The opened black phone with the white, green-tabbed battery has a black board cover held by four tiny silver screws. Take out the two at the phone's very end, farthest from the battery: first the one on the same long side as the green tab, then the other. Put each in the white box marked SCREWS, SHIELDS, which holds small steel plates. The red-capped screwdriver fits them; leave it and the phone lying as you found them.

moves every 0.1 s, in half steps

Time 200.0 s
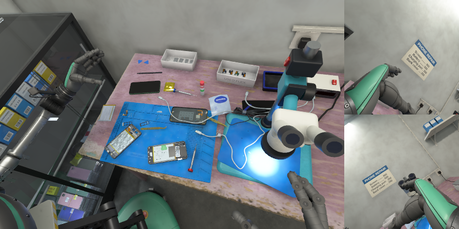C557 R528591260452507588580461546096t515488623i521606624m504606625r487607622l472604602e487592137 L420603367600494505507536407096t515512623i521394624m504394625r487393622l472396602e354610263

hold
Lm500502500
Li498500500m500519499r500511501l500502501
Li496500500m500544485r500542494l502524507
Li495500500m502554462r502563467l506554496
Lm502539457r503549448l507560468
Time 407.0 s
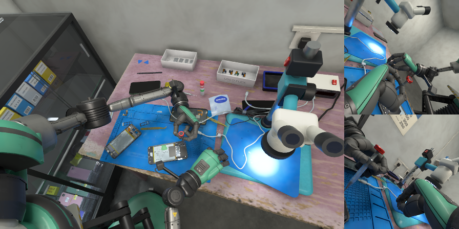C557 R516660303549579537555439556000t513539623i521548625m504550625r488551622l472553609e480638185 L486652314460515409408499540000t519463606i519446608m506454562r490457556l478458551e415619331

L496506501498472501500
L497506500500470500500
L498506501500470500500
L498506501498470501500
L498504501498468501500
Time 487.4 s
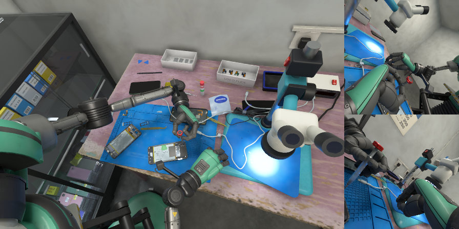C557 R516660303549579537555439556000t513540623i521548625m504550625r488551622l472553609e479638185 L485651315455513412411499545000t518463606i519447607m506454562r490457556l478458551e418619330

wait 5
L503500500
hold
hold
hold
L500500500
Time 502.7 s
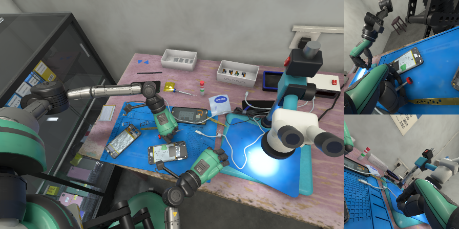C557 R516660303549579537555439556000t513540623i521548625m504550625r488551622l472553609e479638185 L470673330506600502465500594005t518468606i519442607m506455563r490457556l478458551e382606341

Lm500502507r500501504l501502505
Lm500502507r500502507l501501504
Li500499500m500501506l500501503
Lm500500502r500502503l500500502
L499490498m500499502r500500502
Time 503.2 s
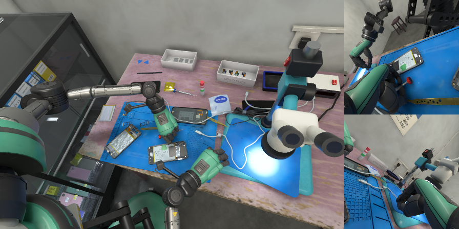C557 R516660303549579537555439556000t513540623i521548625m504550625r488551622l472553609e479638185 L470673330506600502465500594004t518467606i518439608m506457572r490459563l478460556e382606341

L499470498r500500502l501500502
L510460493500502500500
Ri500503500 L528464480500504503500m500500501l500500502
L549476466498506504500m500500501r500500501
L569488452497508507500
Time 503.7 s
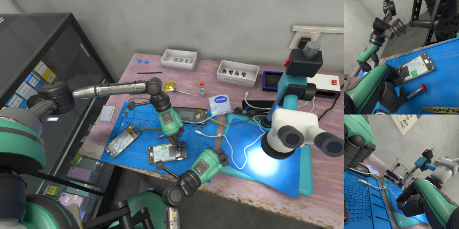C557 R516660303549579537555439556000t513540623i521548625m504550625r488551622l472553609e479638185 L477665324504600501469500595004t518467606i518439608m506456573r490459566l478460559e387608341

L571498448497508507500m500500501l501500501
L555506459499508506500
L533516477
L515524490
L503524498
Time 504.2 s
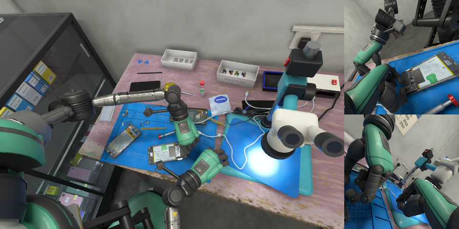C557 R516660303549579537555439556000t513540623i521548625m504550625r488551622l472553609e479638185 L488669317500600500473500596004t518467606i518439608m506456574r490459566l479460559e402615337

hold
hold
hold
L500500500
L500502500
L500504500
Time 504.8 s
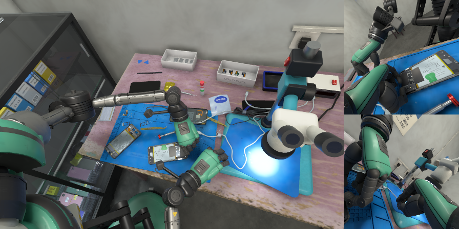C557 R516660303549579537555439556000t513540623i521548625m504550625r488551622l472553609e479638185 L488671317501600500473500596004t518467606i518439608m506456574r490459566l479460559e402615337

L500506500
L500506500
L500506500
L500506500
L500506500
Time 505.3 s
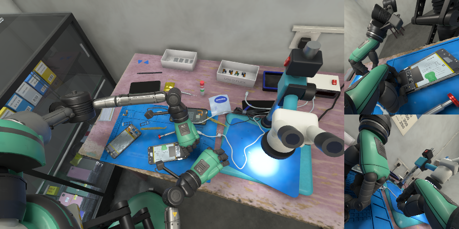C557 R516660303549579537555439556000t513540623i521548625m504550625r488551622l472553609e479638185 L488672317501600500473500596004t518467606i518439607m506456574r490459566l479460559e402616337

L500500500
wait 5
Li500499501
L498500501i499499501
hold
L500502500
hold
hold
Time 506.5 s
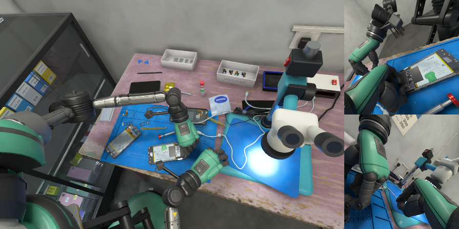C557 R516660303549579537555439556000t513540623i521548625m504550625r488551622l472553609e479638185 L488672317501600500473500596004t518467606i518439608m507456574r490459566l479460559e402616337

Lt500497500i500504500
Lt500495500i501505500
hold
Li501505500
Li500505500
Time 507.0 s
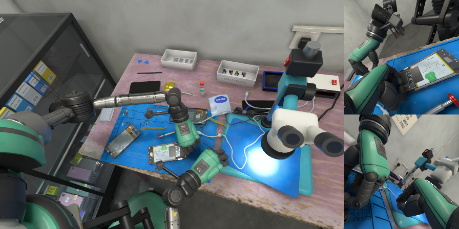C557 R516660303549579537555439556000t513540623i521548625m504550625r488551622l472553609e479638185 L488672317501600500473500596000t518462606i519445608m507456574r490459566l479460559e402616337

Lt500499500
Lt500498500i500503500
Lt500497500
Lt500496500
L498504501t500499499
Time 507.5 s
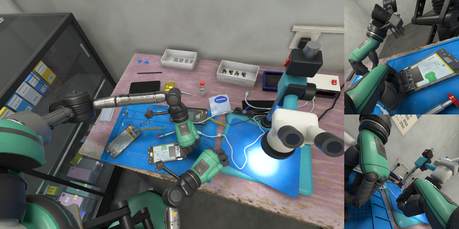C557 R516660303549579537555439556000t513540623i521548625m504550625r488551622l472553609e479638185 L488672317501600500473500596000t518460607i519447608m507456574r490459566l479460559e402616337

Lt501497498i501504498m500500498r500500498l500500498
Lm500500497r500500497
Lm500500497r500500497l501500497
Lt500497498m500500497r500500497
L498502501m500500497r500500497l501499498
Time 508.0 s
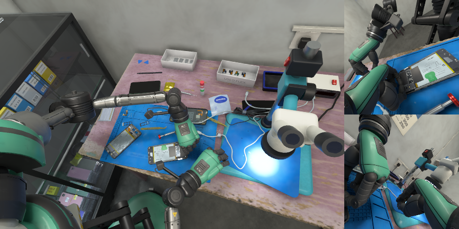C557 R516660303549579537555439556000t513540623i521548625m504550625r488551622l472553609e479638185 L488672317501600500473500596000t518460606i519448607m507456570r490460562l479460556e402616337

Lm500500497r500500497l500500498
Ri501502500 L498500501m500500497r500500497l500500498
L498496501
L500490500m500500497r500499498l500499498
L500484500m500499498
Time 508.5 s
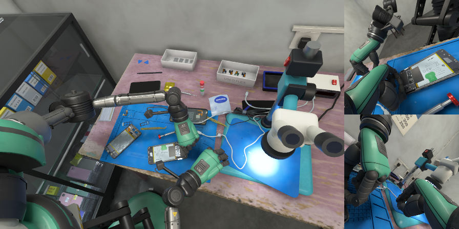C557 R516660303549579537555439556000t513540623i522548625m504550625r488551622l472553609e479638185 L488671317501600500473500596000t518460606i519448608m507456565r490459559l478459553e402616337

L500482500t500498499i500503499r500499499
L500482497i500502499m500500501r500499500l500500501
L500482497m500500502r500500501
L500482500
L500484500m500500502r500500501l501500501
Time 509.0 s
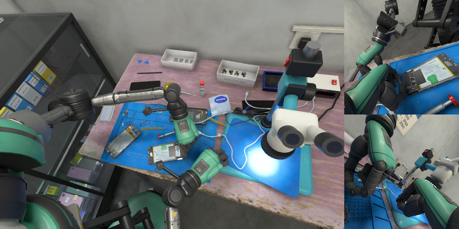C557 R516660303549579537555439556000t513540623i522548625m504550625r488551622l472553609e479638185 L488666317501600501473500596000t517460606i519448608m507456566r490459559l478459554e402615338

L500488500r500500501
hold
hold
L500498500
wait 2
Ri500502500 L500490500500490500500l500501501
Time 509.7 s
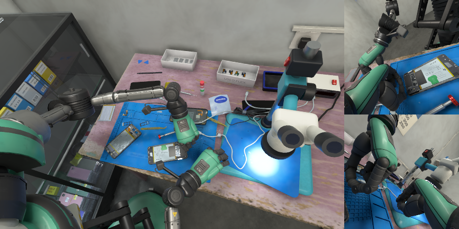C557 R516660303549579537555439556000t513540623i522548625m504550625r488551622l472553609e479638185 L488665317501600500473500596000t517460606i519448608m507456568r490459560l479459554e402614338

L500480500500480500500
L499476498498476501500
L498476497497476500500
L497476500500476500500
L499476498500474500500
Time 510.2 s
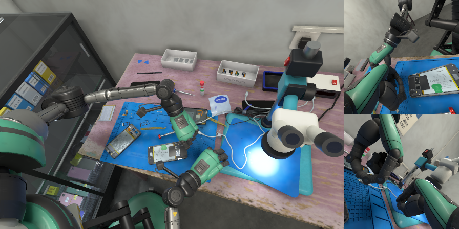C557 R516660303549579537555439556000t513540623i521548625m504550625r488551622l472553609e479638185 L487659317500600500453500588000t517460606i519448608m507456568r490459560l478460555e396612340

L499476498499474498500
L499474498499474498500
L499474498500474500500
L499476498500476500500
L499476498500476500500
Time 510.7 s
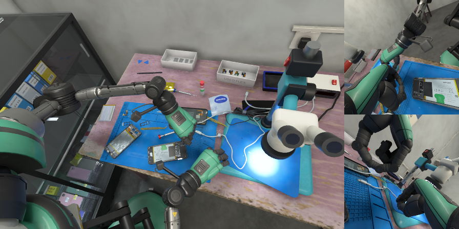C557 R516660303549579537555439556000t513540623i521548625m504550625r488551622l472553609e479638185 L487652317500600500433500574000t517460606i519448608m507456568r490459560l478460555e390609341

L499474498498474501500
L500474500500474500500
L500476500499476498500
L497478500499478498500
L499482498500482500500
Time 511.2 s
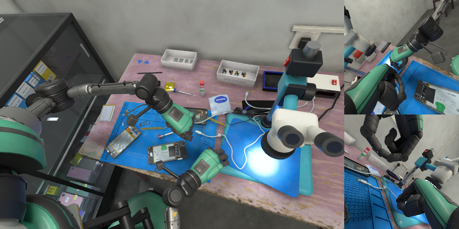C557 R516660303549579537555439556000t513540623i521548625m504550625r488551622l472553609e479638185 L487646317500600500417500556000t517460606i519448608m507456568r490459560l478460555e386605343

L500490500500490500500
hold
hold
Ri500503500
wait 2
L494504523500492500500
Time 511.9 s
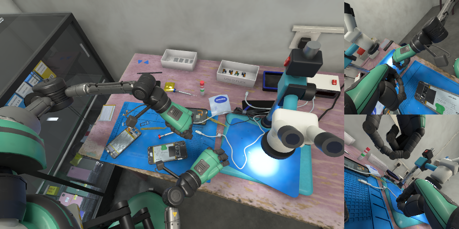C557 R516660303549579537555439556000t513540623i521548625m504550625r488551622l472553609e479638185 L487645317500600500415500553000t517460606i519448608m507456568r490459560l478460555e386605343

L490508549500486500500
L488510562500482500500
L487510565500482500500
L485512566500482500500
L487512565500482500500
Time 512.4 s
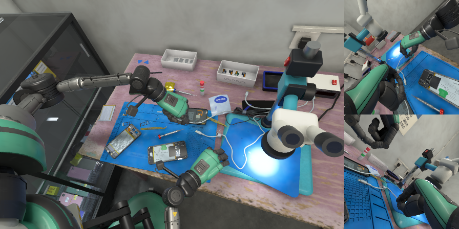C557 R516660303549579537555439556000t513540623i521548625m504550625r488551622l472553609e479638185 L484648333500600500408500539000t517460606i519448608m507456568r490459560l478460555e379599344

L487512565501482502500
L488510567501480502500
L488510567500480500500e488478504
L487510565502482499500
L487510565502482499500
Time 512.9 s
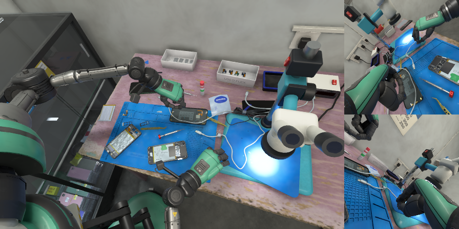C557 R516660303549579537555439556000t513540623i521548625m504550625r488551622l472553609e479638185 L481651351500600500402500521000t517460606i519448608m507456568r490459560l478460555e376594345

L487512565500482500500
L488510567500482500500
L490508566500482500500
L492506565500482500500
L493504566503482500500
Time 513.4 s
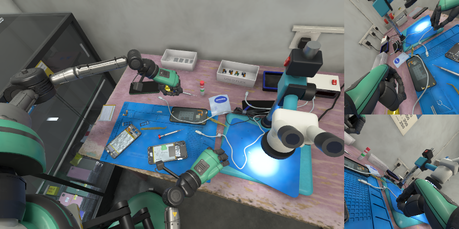C557 R516660303549579537555439556000t513540623i521548625m504550625r488551622l472553609e479638185 L478653369500600499400500504000t517460606i519448608m507456568r490459560l478460555e376595345

L494504568503482500500
L494502568500482500500
L494502568500482500500
L494502568502482499500
L495500567502482499500
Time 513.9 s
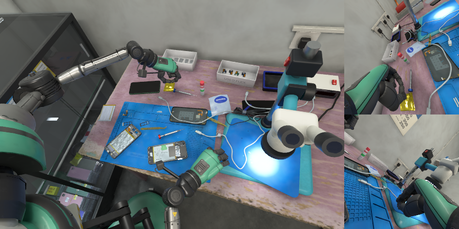C557 R516660303549579537555439556000t513540623i521548625m504550625r488551622l472553609e479638185 L476655388500600499401500487000t517460606i519448608m507456568r490459560l478460555e381598345

L495500567501482502500
L495500567501482502500
L497500568502482499500
L497500568502482499500
L495500567501482502500t501497499i501503499l500499499
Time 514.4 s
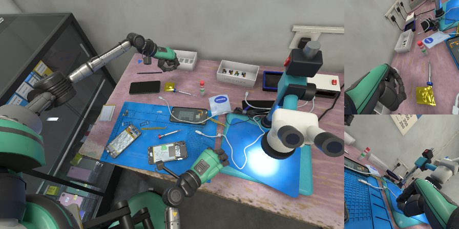C557 R516660303549579537555439556000t513540623i521548625m504550625r488551622l472553609e479638185 L475655405500600499404500472000t517460606i519448608m507456568r490459560l478460555e391601345

L496500561501484502500i501503498m500500499r500499499
L496500549502488499500t500496498m500500498r500499498l500499498
L498500528t500496498i500504498
L500500510503498500500t500497498i500503498
L500498500
